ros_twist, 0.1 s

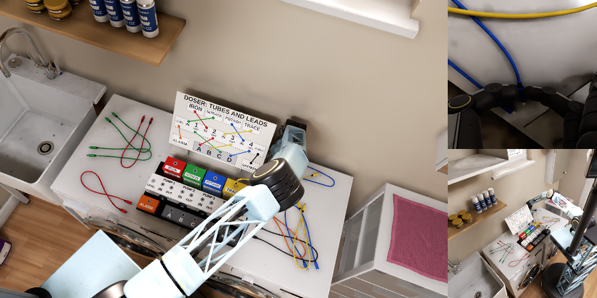R 897 35 4, -5 -1 -100, -89 45 4, 7, tips 0 -18 157, 30 117 164, 0 12 159, -30 119 161. Base. Camera 169 -161 1401, 39 28 -88, 64 -76 5

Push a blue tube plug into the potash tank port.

twist: {linear: {x: 0.000, y: 0.000, z: 0.020}, angular: {x: 0.00, y: 0.00, z: 0.00}}
gripper: {position: 0.000}
thumb: {thumb_x: 0.000, thumb_y: 0.000, thumb_z: 0.000}
index: {index_x: 0.000, index_y: 0.000, index_z: 0.000}
middle: {middle_x: 0.000, middle_y: -0.011, middle_z: 0.001}
ring: {ring_x: 0.000, ring_y: -0.009, ring_z: 0.007}
cmd_vel: {linear: {x: 0.000, y: 0.000}, angular: {z: 0.00}}
